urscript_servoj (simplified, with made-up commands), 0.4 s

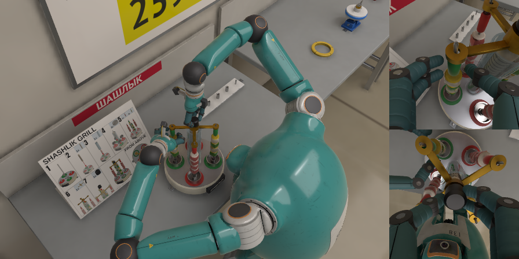R joints 125 52 -81 109 -60 88 -10, 365 -45 343, 1 0 -100, 4 -100 0, 21, tips 0 -20 145, 12 20 146, -12 18 146. L joints 73 64 -54 123 -91 41 -91, 432 2 269, 22 -79 -57, -96 -27 0, 30, tips 0 24 145, 12 -23 147, -12 -23 147. Torso joints 472. Base. Camera -37 625 1334, 31 -51 -80, -86 -51 0
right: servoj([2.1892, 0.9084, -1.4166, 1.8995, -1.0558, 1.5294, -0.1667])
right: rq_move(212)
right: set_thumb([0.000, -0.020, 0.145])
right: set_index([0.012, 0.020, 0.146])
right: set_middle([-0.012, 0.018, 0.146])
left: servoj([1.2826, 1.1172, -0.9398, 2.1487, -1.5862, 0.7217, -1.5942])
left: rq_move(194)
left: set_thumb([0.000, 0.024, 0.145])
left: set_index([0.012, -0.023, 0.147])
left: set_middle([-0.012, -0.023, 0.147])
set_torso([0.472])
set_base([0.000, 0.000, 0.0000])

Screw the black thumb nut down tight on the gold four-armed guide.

right: servoj([2.2852, 0.9155, -1.5521, 1.8948, -0.9941, 1.4485, 0.6216])
right: rq_move(242)
right: set_thumb([0.000, -0.001, 0.137])
right: set_index([0.012, 0.005, 0.141])
right: set_middle([-0.012, 0.003, 0.141])
left: servoj([1.2790, 1.1141, -0.9432, 2.1463, -1.5876, 0.7202, -1.5957])
left: set_thumb([0.000, 0.025, 0.145])
set_torso([0.473])
set_base([0.000, 0.000, -0.0001])
